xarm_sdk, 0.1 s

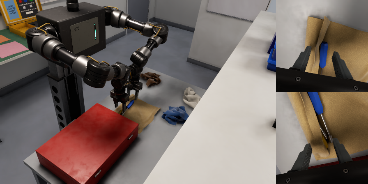R 408 -26 56, 0 7 -100, 100 -1 0, 50. L 405 113 56, 0 -6 -100, 100 -1 0, 50. Base. Camera 1002 -835 941, -40 69 -60, 83 55 7
right.set_servo_cartesian([408.4, -26.0, 56.4, -179.9, -3.9, 89.2])
right.set_gripper_position(387)
left.set_servo_cartesian([405.3, 113.4, 55.7, 180.0, 3.5, 89.2])
left.set_gripper_position(385)
base.move(0.0, 0.0, 0.0)

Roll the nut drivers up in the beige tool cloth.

right.set_servo_cartesian([408.8, -27.3, 45.2, -179.9, -3.3, 89.2])
left.set_servo_cartesian([406.5, 113.7, 44.6, 180.0, 2.7, 89.2])
